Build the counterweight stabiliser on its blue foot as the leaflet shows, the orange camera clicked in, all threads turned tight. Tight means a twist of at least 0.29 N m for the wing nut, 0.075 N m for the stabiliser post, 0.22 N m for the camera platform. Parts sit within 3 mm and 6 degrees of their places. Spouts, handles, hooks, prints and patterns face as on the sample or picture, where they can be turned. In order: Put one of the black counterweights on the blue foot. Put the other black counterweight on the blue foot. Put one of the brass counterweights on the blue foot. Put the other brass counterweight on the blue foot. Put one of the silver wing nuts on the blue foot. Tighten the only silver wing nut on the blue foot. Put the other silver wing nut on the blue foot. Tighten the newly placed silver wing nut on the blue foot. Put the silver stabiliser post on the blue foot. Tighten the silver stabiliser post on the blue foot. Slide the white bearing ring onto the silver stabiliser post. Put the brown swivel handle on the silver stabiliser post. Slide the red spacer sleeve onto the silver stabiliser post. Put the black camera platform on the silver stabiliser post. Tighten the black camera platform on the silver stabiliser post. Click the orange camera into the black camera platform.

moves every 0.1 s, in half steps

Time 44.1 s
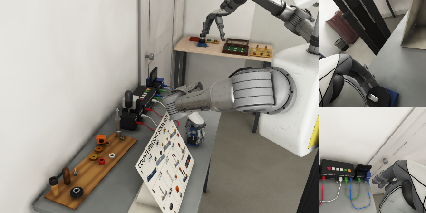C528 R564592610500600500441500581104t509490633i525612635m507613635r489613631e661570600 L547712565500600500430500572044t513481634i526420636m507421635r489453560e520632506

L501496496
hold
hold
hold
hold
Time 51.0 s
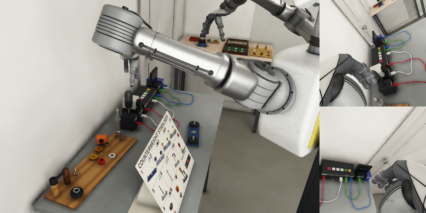C528 R564592610500600500441500581104t509490633i525612635m507613635r489613631e661570600 L472623542501600500505500400065t512490634i526409636m507409636r489456571e474544432

L439526488500462503500
L440532491499460502500
L440540491500460500500
L441544492502462501500
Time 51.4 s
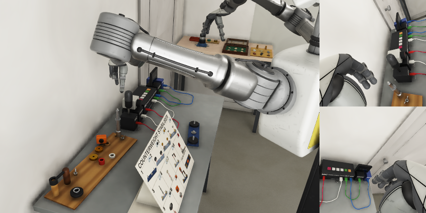C528 R564592610500600500441500581104t509490633i525612635m507613635r489613631e661570600 L459630540501600500533499406065t512490634i526409636m507409636r489456571e472549432

L443550493502462501500
L445556495502460501500
L449564495500460503500
L452570498500462503500e489546539
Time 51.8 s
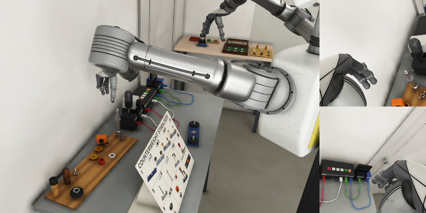C528 R564592610500600500441500581104t509490633i525612635m507613635r489613631e661570600 L447642539500600500558500419065t512490634i526409636m507409636r489456571e469557435

L456578500500462500500
L458584500500460500500
L463592500502460501500
L469598502500462503500e496574556
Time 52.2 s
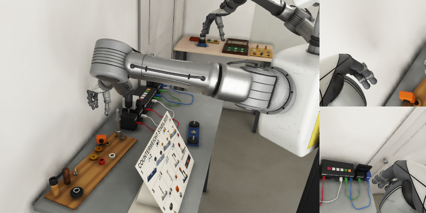C528 R564592610500600500441500581104t509490633i525612635m507613635r489613631e661570600 L437660540501600500579500438065t512490634i526409636m507409636r489456571e468569443

L475606504500462503500e502574563
L480608508502464501500
L489612509500466500500
L495608511500468500500
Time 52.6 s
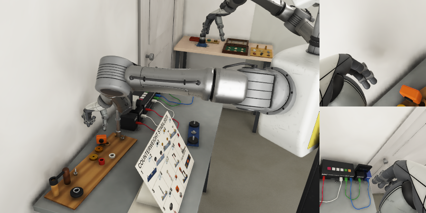C528 R564592610500600500441500581104t509490633i525612635m507613635r489613631e661570600 L432682541501600500592499461065t512490634i526409636m507409636r489456571e468585454

L501602508500472503500e522588562
L504588508500476503500e525576555
L505564506502482501500e522558545
L505542504500488500500
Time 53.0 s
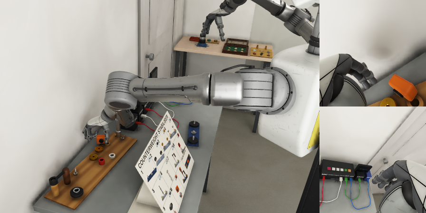C528 R564592610500600500441500581104t509490633i525612635m507613635r489613631e661570600 L432700543500600500597500476065t512490634i526409636m507409636r489456571e472599464

L504518501
L503504500
hold
hold
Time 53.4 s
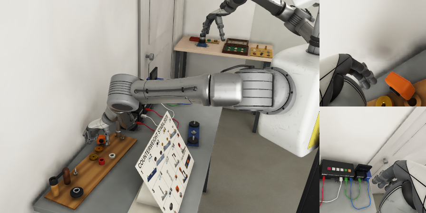C528 R564592610500600500441500581104t509490633i525612635m507613635r489613631e661570600 L432704543500600500598500480065t512490634i526409636m507409636r489456571e473601465

L501510498t500498500i500501500m500502500
L501524498502500501500t501495500i500504500m500505500
L502532497m500505500
L502530497t501496500i500505500m500505500
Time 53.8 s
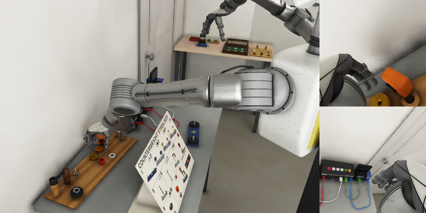C528 R564592610500600500441500581104t509490633i525612635m507613635r489613631e661570600 L431709543500600500598500480056t513486634i526413636m507414636r489456571e474605466

L503524500t501496500i500505500m500506500
L502516497t501496500i500505500m500506500
L502506497t501496500i500506500m500506500
Lt501496500i500506500m500506500
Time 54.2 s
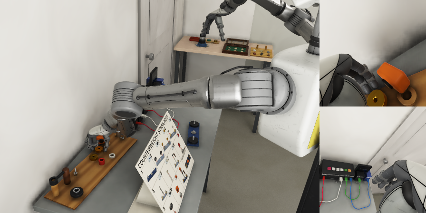C528 R564592610500600500441500581104t509490633i525612635m507613635r489613631e661570600 L432712543500600500598500480044t513481634i526420636m507421636r489456571e476608467

Lt501496500i500506500m500506500
Lt501496500i500506500m500506500
Lt501496500i500506500m500506500
Lt501496500i500506499m500506499
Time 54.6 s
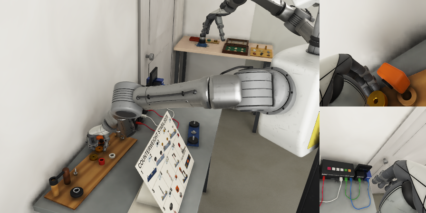C528 R564592610500600500441500581104t509490633i525612635m507613635r489613631e661570600 L432712543500600500598500480034t514478634i526427636m507427636r489456571e476609467

Lt500501500i500506500m500500499
Lt500498500i499501500m500502499
Lt501491498i499503499m500505498r500500499
Lt502483497i499505498m500508498r500500497
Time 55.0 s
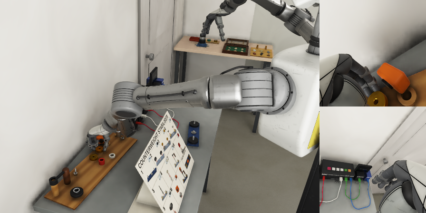C528 R564592610500600500441500581104t509490633i525612635m507613635r489613631e661570600 L432712543500600500598500480032t514477634i526429636m507428635r489456571e476608467

Lt501484497i499506498
Lt501485497i499507498r500500497
Lt501485497r500500497
Lt501485497m499508497r500500497
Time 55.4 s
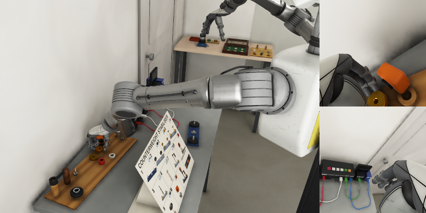C528 R564592610500600500441500581104t509490633i525612635m507613635r489613631e661570600 L432712543500600500598500480031t514477634i526429635m507428635r489456566e476609467

Lt501484497r500500497
Lt501484496r500499497
Lt501484496i499507498r500499497
Lt501484496i499508498r500499497
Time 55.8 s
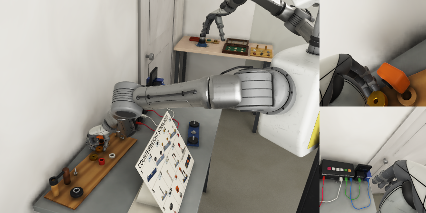C528 R564592610500600500441500581104t509490633i525612635m507613635r489613631e661570600 L432712543500600500598500480031t514476634i526429635m506429635r489455563e476609467

L503494500t501483497r500499498
L504480501t501483497m500509498r500499498
L510460507502502501500t501483496m500509497r500498499
L528434520502506501500t501482496i498509498e490454503
